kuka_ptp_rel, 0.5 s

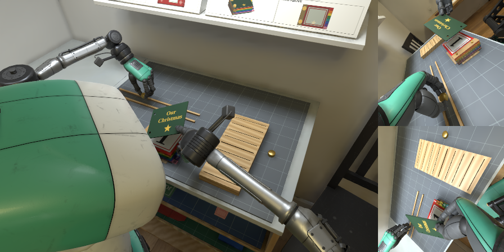R joints 105 23 -85 122 -111 56 4, 388 191 153, 1 98 -21, 38 -20 -90, 0, tips 15 40 124, 16 53 125, 6 45 63, -10 43 56, -22 42 51. L joints 58 97 -47 83 131 -81 -80, 427 512 72, 0 2 -100, -43 90 1, 17, tips 15 -32 124, 23 -63 125, 6 -63 126, -10 -40 66, -21 -39 60. Torso joints 161. Base. Camera 142 -237 667, 38 59 -71, 81 -59 -6

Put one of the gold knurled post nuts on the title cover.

R: PTP_REL {A1 -5.67, A2 -5.88, A3 -1.37, A4 0.79, A5 -8.63, A6 1.49, A7 24.92}
L: PTP_REL {A1 5.68, A2 16.25, A3 -10.68, A4 18.71, A5 8.33, A6 6.96, A7 -1.04}
L: GRIP(1.9)
L: SET_index({index_x 0.4, index_y 0.9, index_z -0.5})
L: SET_middle({middle_x 0.9, middle_y 1.4, middle_z -0.7})
